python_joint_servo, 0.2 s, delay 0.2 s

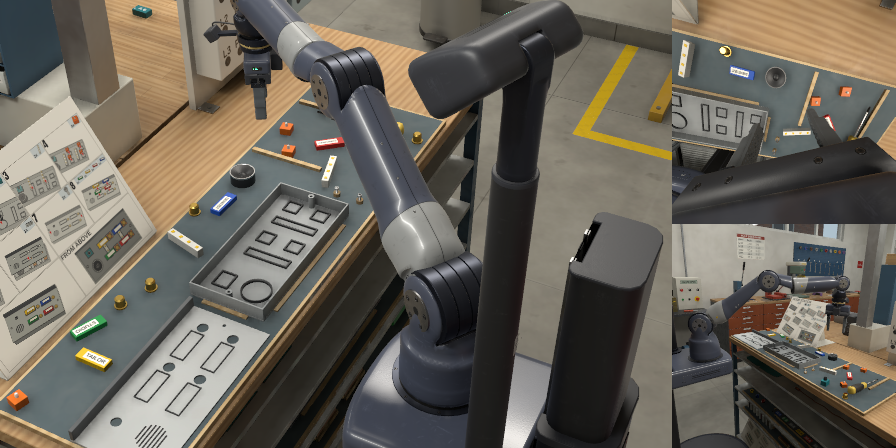R joints 34 61 24 0 95 -63, 594 -357 193, -1 0 -100, 49 -87 -1, 65. Torso joints 542. Base. Camera -318 1062 1293, 36 -68 -64, -89 -46 -2
arm.servo_j([0.589, 1.072, 0.413, 0.000, 1.663, -1.106])
arm.gripper.move(0.065)
torso.move(0.542)
base.move(0.000, 0.000, 0.000)

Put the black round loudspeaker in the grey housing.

arm.servo_j([0.520, 1.169, 0.468, -0.004, 1.504, -1.042])
